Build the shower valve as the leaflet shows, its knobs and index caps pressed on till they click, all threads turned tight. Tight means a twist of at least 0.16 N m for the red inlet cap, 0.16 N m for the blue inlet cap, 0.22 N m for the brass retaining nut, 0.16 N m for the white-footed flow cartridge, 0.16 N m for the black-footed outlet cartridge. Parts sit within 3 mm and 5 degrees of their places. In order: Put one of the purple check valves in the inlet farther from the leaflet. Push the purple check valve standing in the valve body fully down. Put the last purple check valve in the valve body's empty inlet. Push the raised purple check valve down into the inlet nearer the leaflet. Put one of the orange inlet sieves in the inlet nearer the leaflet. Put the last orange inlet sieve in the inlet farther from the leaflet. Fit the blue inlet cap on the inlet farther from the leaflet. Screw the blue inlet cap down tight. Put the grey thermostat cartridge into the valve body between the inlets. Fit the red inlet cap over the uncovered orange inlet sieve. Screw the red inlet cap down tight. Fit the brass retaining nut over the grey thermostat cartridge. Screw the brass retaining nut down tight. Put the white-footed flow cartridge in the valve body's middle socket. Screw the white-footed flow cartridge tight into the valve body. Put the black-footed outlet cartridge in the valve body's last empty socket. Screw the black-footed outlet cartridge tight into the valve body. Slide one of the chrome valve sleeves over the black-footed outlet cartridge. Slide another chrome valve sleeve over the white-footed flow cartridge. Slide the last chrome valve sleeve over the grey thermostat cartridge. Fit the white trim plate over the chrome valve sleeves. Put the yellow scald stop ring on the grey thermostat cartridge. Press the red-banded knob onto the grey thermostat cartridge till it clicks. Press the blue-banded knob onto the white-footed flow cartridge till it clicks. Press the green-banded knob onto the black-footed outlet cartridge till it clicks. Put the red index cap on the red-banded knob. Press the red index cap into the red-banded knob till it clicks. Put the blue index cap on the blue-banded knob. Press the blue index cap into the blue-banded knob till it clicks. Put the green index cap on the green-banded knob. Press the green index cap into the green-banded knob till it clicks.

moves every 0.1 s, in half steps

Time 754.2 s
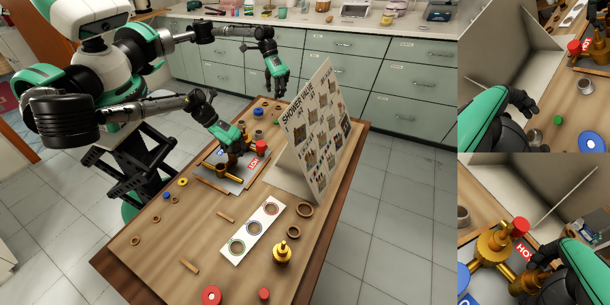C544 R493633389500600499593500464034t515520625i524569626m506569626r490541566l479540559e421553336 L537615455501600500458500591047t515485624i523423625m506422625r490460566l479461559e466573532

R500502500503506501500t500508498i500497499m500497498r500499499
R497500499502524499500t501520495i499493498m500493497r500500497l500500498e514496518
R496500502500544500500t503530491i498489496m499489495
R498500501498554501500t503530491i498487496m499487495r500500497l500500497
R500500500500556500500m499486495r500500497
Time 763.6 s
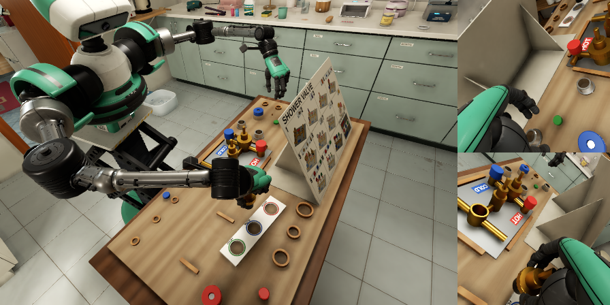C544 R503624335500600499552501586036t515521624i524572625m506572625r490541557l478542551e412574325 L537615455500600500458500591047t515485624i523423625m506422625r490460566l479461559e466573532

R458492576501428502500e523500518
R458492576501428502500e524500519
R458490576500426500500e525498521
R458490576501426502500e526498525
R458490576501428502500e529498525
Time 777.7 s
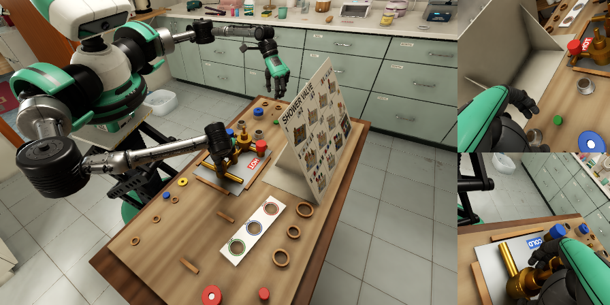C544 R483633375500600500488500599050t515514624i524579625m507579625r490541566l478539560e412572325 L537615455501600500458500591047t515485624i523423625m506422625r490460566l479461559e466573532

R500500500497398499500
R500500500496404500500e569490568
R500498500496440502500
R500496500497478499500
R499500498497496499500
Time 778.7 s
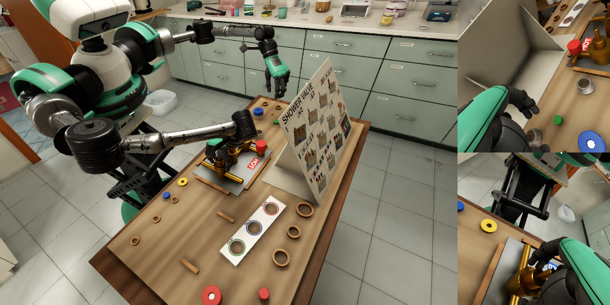C544 R483633375501600499430501572050t515514624i524579625m507579625r490541566l478539560e425571337 L537615455500600500458500591047t515485624i523423625m506422625r490460566l479461559e466573532

hold
R499500498500502500500t500505500i500495500
R500500500500508500500t500504500i500495500m500496500
R498500501500542500500t500504500i500495500m500495500e474496471
R498500501500578500500t501500500i500499500m499500500
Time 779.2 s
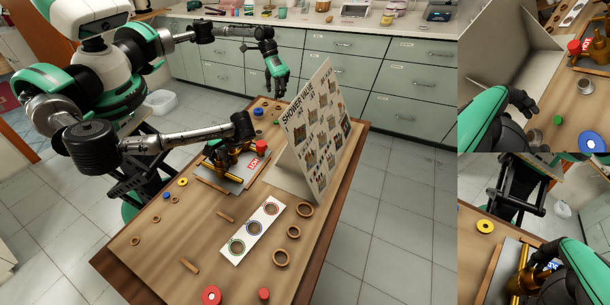C544 R483633375500600499435501576040t515519624i524573626m507573625r490541566l478539560e423571335 L537615455500600500458500591047t515485624i523423625m506422625r490460566l479461559e466573532

R499500498502596499500t501507499i499497499m499499499l501500499e431494437
R499500498502600499500t502515497i499494498m500496498r500500497l501500497
R500498500502602499500t502520496i498491498m500492498
R498498501502602499500t503518496r500500497e423478452
R498498501501600497500t503518496i499489498m500491498r500500497l501500497
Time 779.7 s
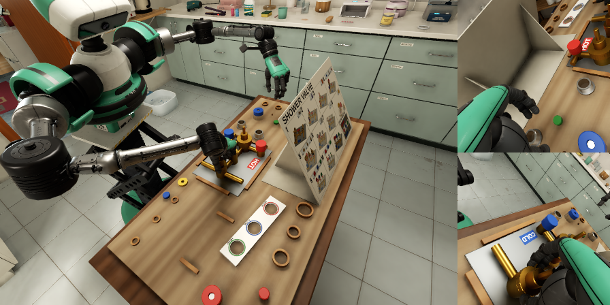C544 R483633375500600499526501597037t514521624i524573625m506573625r490540563l479539557e405568320 L537615455500600500458500591047t515485624i523423625m506422625r490460566l479461559e466573532

R499498503501598497500e445456477
R499498503502586499500r500500497
R499498503502574499500i498490498r500501497l500500498e481452499
R499498503502568499500
R497498504500570500500e491504496
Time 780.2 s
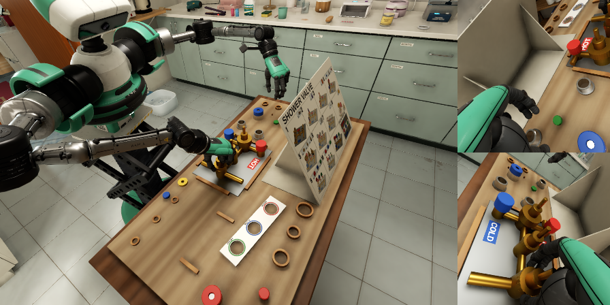C544 R483633375500600500585500552037t513520624i524572625m507572625r490541559l479539553e396557318 L537615455500600500458500591047t515485624i523423625m506422625r490460566l479461559e466573532

R499498503500574500500t505519496r500501498l500501498
R501498502499580498500
R499498503499588498500
R500498504499596498500r499501499l500501499
R502498504499602498500
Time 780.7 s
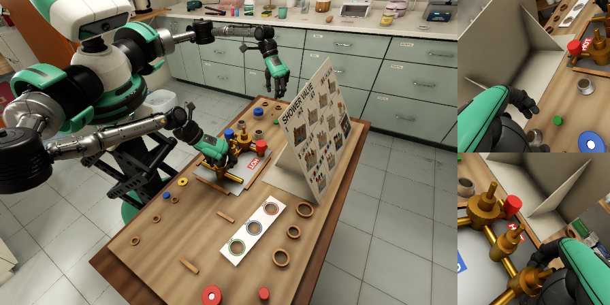C544 R482633375500600501598500479037t514520624i524572625m506572625r490542557l479540551e402561320 L537615455501600500458500591047t515485624i523423625m506422625r490460566l479461559e466573532

R502496504500602500500e580500551
R502496504498602501500
R502496504498602501500e577504561
R501496502498602501500
R501498502498602501500e563510564
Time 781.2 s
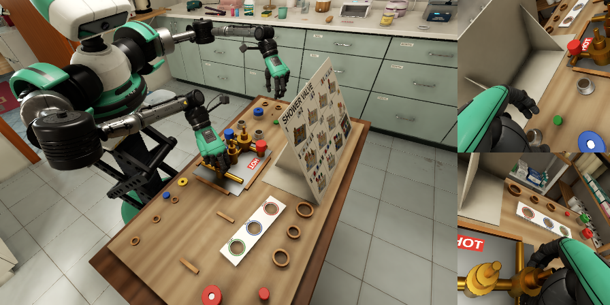C544 R482633375501600501541501409037t514520624i524572625m506572625r490543556l478541551e421563333 L537615455501600500458500591047t515485624i523423625m506422625r490460566l479461559e466573532

R501498502498602501500e558482571
R501498502498590501500e544460567
R503496501498552501500
R503496501500518500500
hold
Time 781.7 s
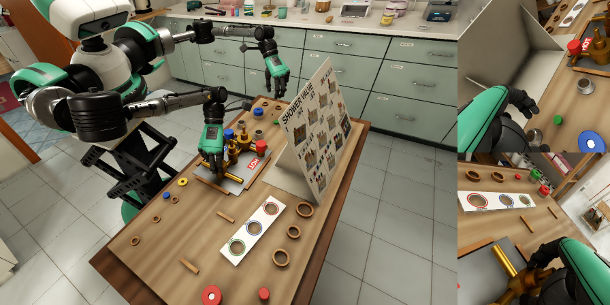C544 R483633375501600500482500402037t514521624i524573625m506572625r490543556l478541551e430558345 L537615456501600500458500591047t515485624i523423625m506422625r490460566l479461559e466573532

hold
Rt503512498i499493499m500494498
R503496501498492501500t501503500i500498500m500499500
R503496501498458501500t500499500i500501500m500501500e485480485
R503498501500422500500t500499500i500501500m500501500
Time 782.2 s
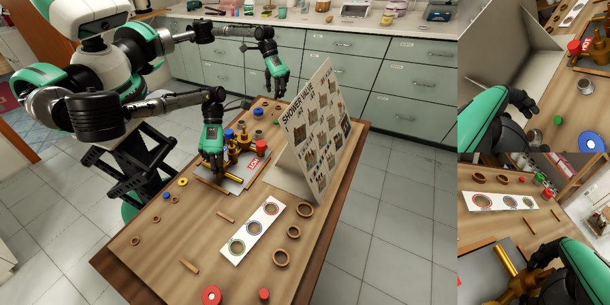C544 R483633375501600500494500400039t514519624i524573626m506574625r490543556l478541551e429557344 L537615455500600500458500591047t515485624i523423625m506422625r490460566l479461559e466573532

R500498500500402500500t500498500i500502500m500502500
R498498501498398501500t500498500i500503500m500502500e447476446
R498498501498398501500t500495500i500505500m500505500r500499502l500499501
R498500501498400501500t500496500r500499504l500498505e434490442
R497500499500400500500e427494443
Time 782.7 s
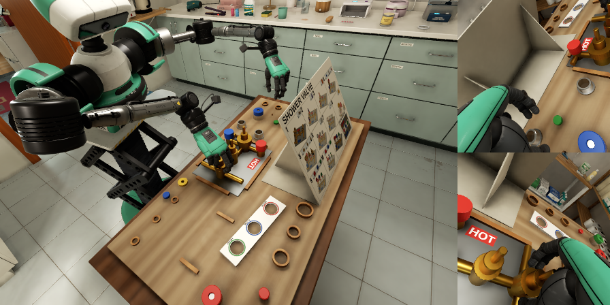C544 R483633375500600500576500435049t514515624i524578626m506579626r490542558l478540553e415552330 L537615455500600500458500591047t515485624i523423625m506422625r490460566l479461559e466573532

R499500498500400500500t501500500r500499506
R499498498500400500500l501500502e427504455
R499500498500402500500r500499505l501500502
R501500497500414500500r500500502e459496481
R501500497502428499500r500500502l500500502
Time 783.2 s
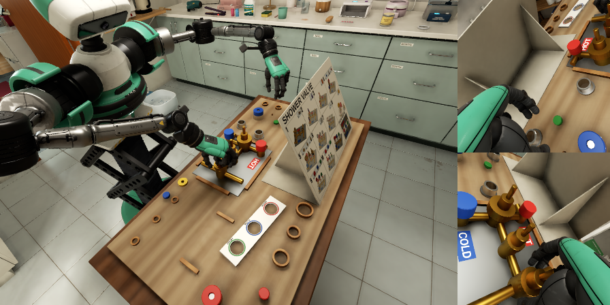C544 R482633375500600499598500518050t515514624i524579626m506580626r490540565l478539557e399552320 L537615455501600500458500591047t515485624i523423625m506422625r490460566l479461559e466573532

R502498499503434501500
R502498499500436500500l501500502e494524489
R502498499499436498500l501500501e497558486
R499500498500436500500e499578485
R499500498500426500500e513580495
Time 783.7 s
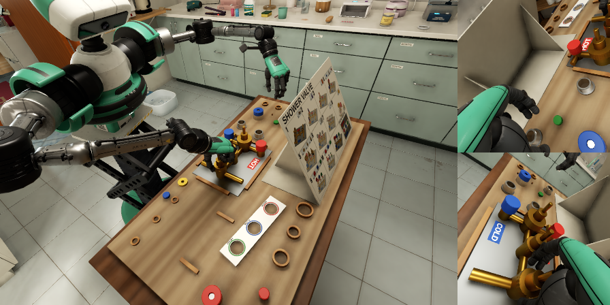C544 R483632375501600499572500569050t515514624i524579626m506580626r490540566l479539559e397561317 L537615455501600500458500591047t515485624i523423625m506422625r490460566l479461559e466573532

R499502498500414500500
R500500500500404500500
R501500502500400500500
R501500502500398500500
R500500500498398501500e579508556
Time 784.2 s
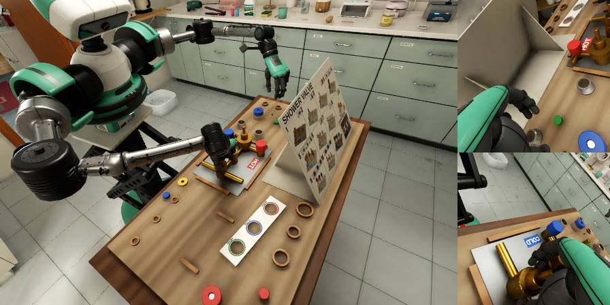C544 R483633375501600500495500600050t515514624i524579626m506580626r490540566l479539559e410573324 L537615455501600500458500591047t515485624i523423625m506422625r490460566l479461559e466573532

R500500500497398499500
R500498500497398499500e574490568
R500498500498424501500
R500498500497464499500
hold
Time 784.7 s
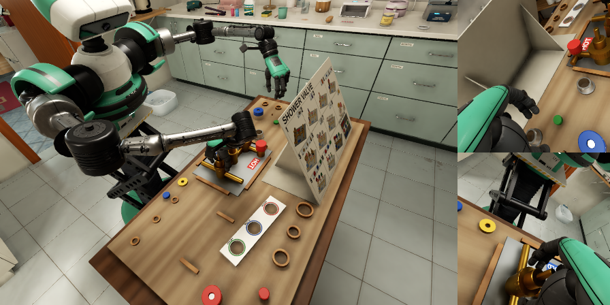C544 R483633375500600501431500573050t515514624i524579626m506580626r490540566l479539559e425573337 L538615455500600500458500591047t515485624i523423625m506422625r490460566l479461559e466573532

hold
R501500497498500501500
hold
Rt500503500i500496500m500496500
Rt500505500i500495500m500495500
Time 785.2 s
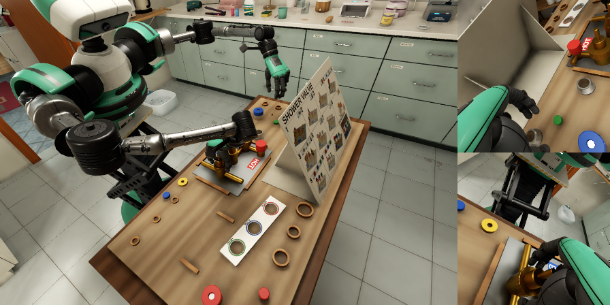C544 R483633375500600499430501572050t515514624i524579626m506580626r490540566l479539559e425572337 L537615455501600500458500591047t515485624i523423625m506422625r490460566l479461559e466573532

R498498501500502500500t500505500i500494500m500495500
Rt500504500i500494500m500495500
R500500500500512500500t500499500i500494500m500495500
R500500500500546500500i500499500m500495500e474494471
R500500500499580498500t500502500i499498500m500499500
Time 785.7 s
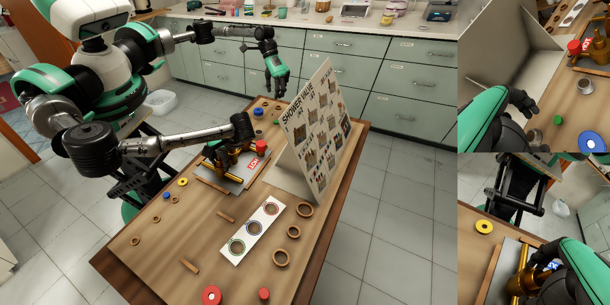C544 R483633375500600499441501581040t515517625i524572626m506572626r490540566l479539559e423572335 L538615456500600500458500591047t515485624i523423625m506422625r490460566l479461559e466573532

R499498498499596498500t501510499i499494499m500496499r500500499l500500499
R499500498502602499500t501517497i499491498m500493497r500500497l500500497e426492440
R500500500502602499500t502520496i499489497m500490496l501500497
R500498500502602499500r500500497
R500498500502600499500t503520496i498489498m499489497r500500497l501501498e431472464
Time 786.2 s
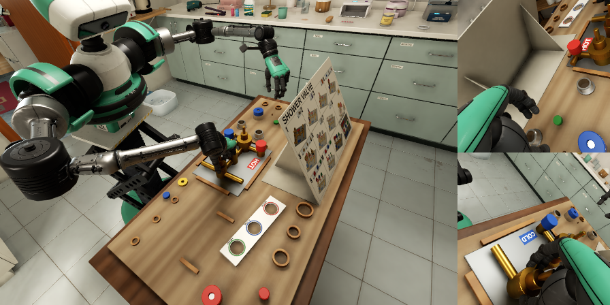C544 R483633375500600498528502596037t514519624i524571625m507571625r490540563l479539556e404569320 L537615455500600500458500591047t515485624i523423625m506422625r490460566l479461559e466573532

R500498500501598497500l501501498e450454478
R500498500501588497500r500500497l500500498
R500498500504576498500r500500497l500500498e478456496
R498498501502570499500e488474499
R498500501500572500500i499489497r500501497l500501498e493512495
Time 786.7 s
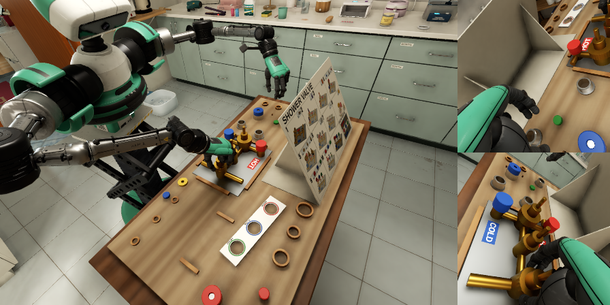C544 R483633375500600500586500550036t514520624i524571626m506571626r490540559l479540553e396559317 L537615455500600500458500591047t515485624i523423625m506422625r490460566l479461559e466573532

R498498501502578499500t502518496i499490497m500491497
R500498500502586499500t503520495i499489497m500490496
R501498502500594500500m500489496r500501499l500501499
R501498502500600500500t504519496
R501498502499602498500r500501499l500501499e573500541
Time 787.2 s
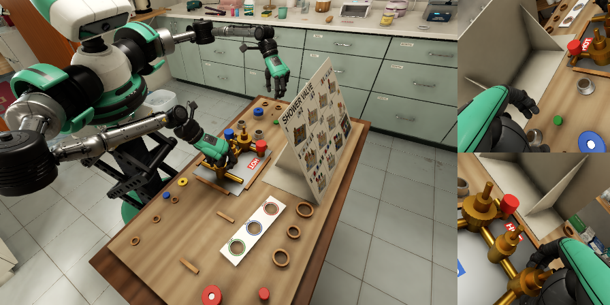C544 R483633375500600501596500473036t513520624i524571625m506571625r490542557l478541551e403563320 L537615455501600500458500591047t515485624i523423625m506422625r490460566l479461559e466573532

R501498502500602500500
R501496502500602500500e580504558
R499498503498604501500
R499498503498604501500e569514563
R499498503499602503500e559488566
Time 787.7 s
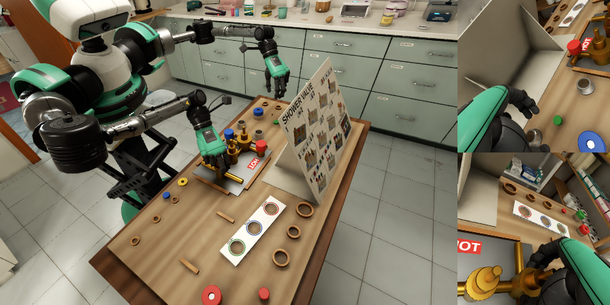C544 R483633375501600500536500407036t513520624i524571625m506571625r490542556l478542551e422565334 L537615455501600500458500591047t515485624i523423625m506422625r490460566l479461559e466573532

R499498503501602502500e554460573
R500498504498580501500e539460561
R500496504498540501500
R501496502501512502500
hold
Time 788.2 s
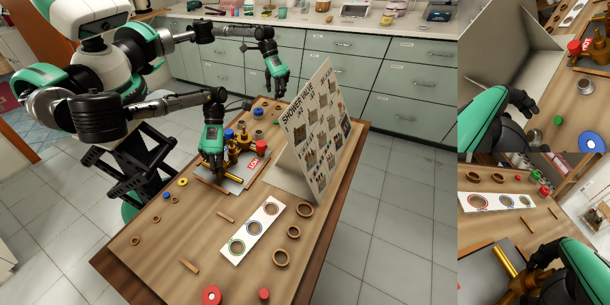C544 R483633375501600499482500402036t513520624i524571625m506572625r490542556l478542551e430559345 L537615455501600500458500591047t515485624i523423625m506422625r490460566l479461559e466573532

Rt506520496r499501499
R500500500500500500500
hold
hold
hold
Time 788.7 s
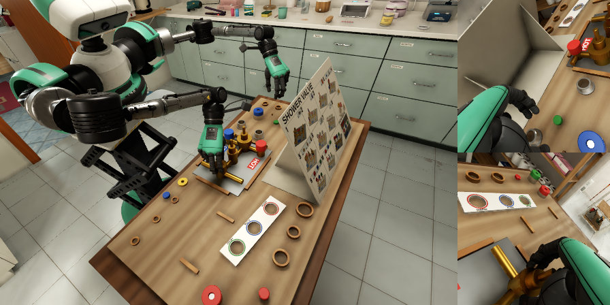C544 R483633375502600500482500402036t514520624i524571625m506571625r490543556l478542551e430559345 L537615455501600500458500591047t515485624i523423625m506422625r490460566l479461559e466573532

R501498502t503512498i499493499m500494498
R502496504499492503500t501502500i500499500m500499500
R502496504499458503500t500499500i500501500m500501500
R501498502501418502500t500498500i500501500m500501500e467474463
R498498501501398502500t500498500i500502500m500501500
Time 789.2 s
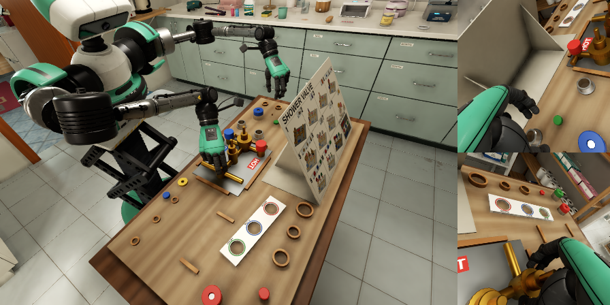C544 R483633375501600500522500402041t514517624i524572626m505574626r490543556l478542551e426556341 L538615455500600500458500591047t515485624i523423625m506422625r490460566l479461559e466573532

R496498502499396503500t500498500i500503500m500502500
R498500501498396501500t500495500i500507500m500506500r500498502l500499502e439486444
R500500500500396500500t500497500r500499504l500499503
R498498501500394500500t501498500r501497505l501498506e421496440
R497500499500396500500t501500500i499501500m501501500r500499506l501499504
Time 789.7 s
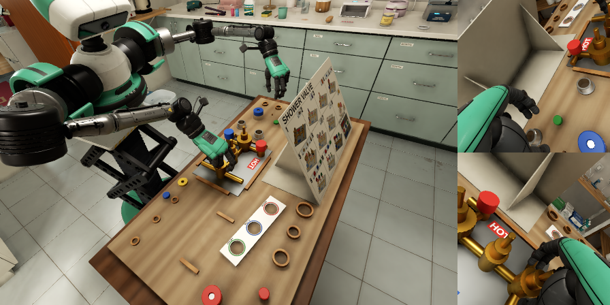C544 R483633375500600500593500463051t515514624i524579626m506580626r490540560l478540555e409553326 L537615455500600500458500591047t515485624i523423625m506422625r490460566l479461559e466573532

R499500498500402500500e433502458
R499500498500406500500r500501503l500500502
R499500498500416500500r500500502e465484489
R499502498503430501500r500500502l500500502
R504498498503438501500r500500502
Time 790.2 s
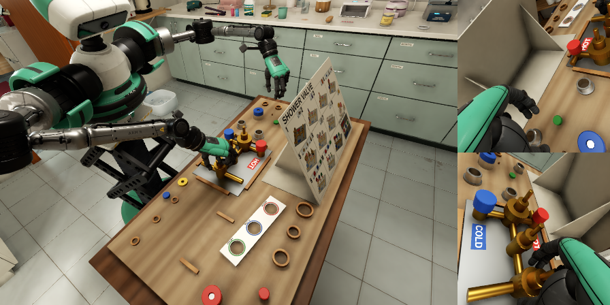C544 R482633375500600500592500538051t515514624i523579626m506580626r490540565l478540558e398551320 L537615455501600500458500591047t515485624i523423625m506422625r490460566l479461559e466573532

R504498498500438500500l501500501e494534488
R502498499500436500500e495570482
R499500498500432500500e502582486
R501496497502426499500l500499501e515574499
R498502501500414500500
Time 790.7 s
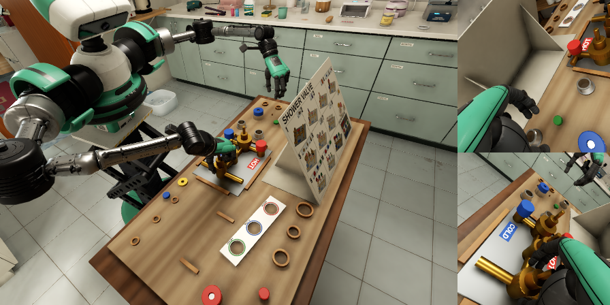C544 R483633375500600500552500585051t515514624i523579626m506580626r490540566l479539559e398566317 L537615455501600500458500591047t515485624i523423625m506422625r490460566l479461559e466573532

R500500500500400500500
R500500500500394500500
R501500502500394500500
R501500502497394499500e582506561
R500500500497394499500
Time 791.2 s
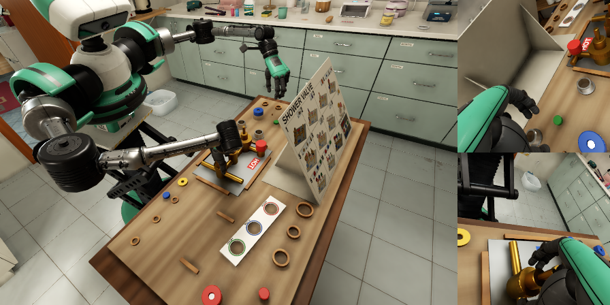C544 R483633375501600500469500595051t515514624i523579626m506580626r490540566l478539560e416574328 L538615455501600500458500591047t515485624i523423625m506422625r490460566l479461559e466573532

R500498500497394499500e574488572
R500500500496406502500
R502498499496444500500
hold
hold
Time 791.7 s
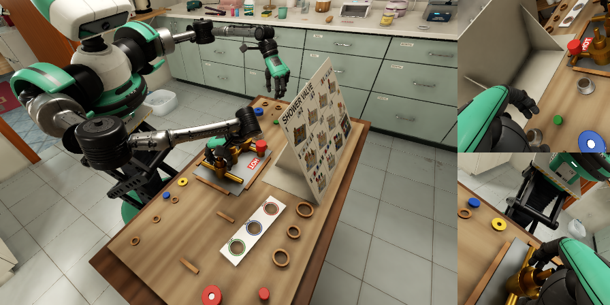C544 R483633375501600500419501558051t515514624i523579626m506580626r490540566l478539560e428573341 L538615455501600500458500591047t515485624i523423625m506422625r490460566l479461559e466573532

hold
hold
hold
hold
hold
Rt500504500i500496500m500495500
